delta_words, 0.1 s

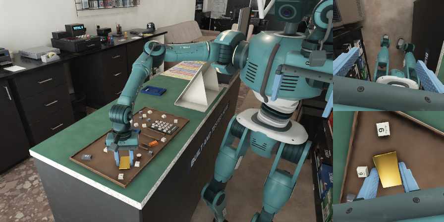R -147 571 645, 0 100 0, -100 0 -9, 39. L 339 239 495, 0 100 0, -72 0 70, 110. Base. Camera 1440, 1 48 88, 100 -2 0

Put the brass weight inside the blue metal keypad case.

R left 15 up 16 away 16 cw 1 close 11 L right 0 B500500500
